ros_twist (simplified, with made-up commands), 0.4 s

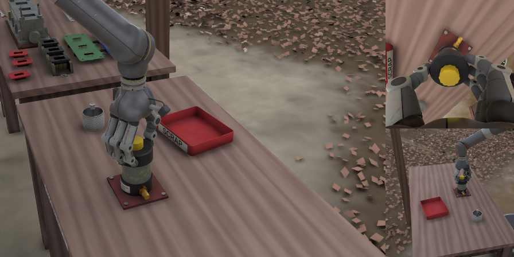R 628 -54 130, -1 -1 -100, -90 -44 1, 82, tips 0 -54 176, 30 41 178, 0 51 178, -30 43 178. Base. Camera 236 -1062 821, 42 76 -50, 88 -47 3

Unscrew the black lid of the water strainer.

twist: {linear: {x: 0.003, y: -0.001, z: -0.001}, angular: {x: 0.00, y: 0.01, z: 2.05}}
gripper: {position: 0.068}
thumb: {thumb_x: 0.000, thumb_y: 0.000, thumb_z: 0.000}
index: {index_x: 0.000, index_y: 0.000, index_z: 0.000}
middle: {middle_x: 0.000, middle_y: 0.000, middle_z: 0.000}
ring: {ring_x: 0.000, ring_y: 0.000, ring_z: 0.000}
cmd_vel: {linear: {x: 0.000, y: 0.000}, angular: {z: 0.000}}
